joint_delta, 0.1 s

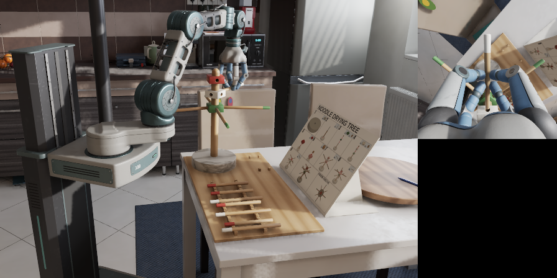R joints -37 -36 25 71 -5 84 135, 299 515 1067, 0 0 -100, 54 -84 0, 17, tips 0 -18 156, 18 0 156, 0 18 156, -18 0 156. Torso joints 582. Base. Camera 816 -1087 1439, -34 88 -34, 93 36 1

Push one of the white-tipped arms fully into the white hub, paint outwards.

R508491484521491488512485t500504498i492500496m500492495r508500496 B500500500
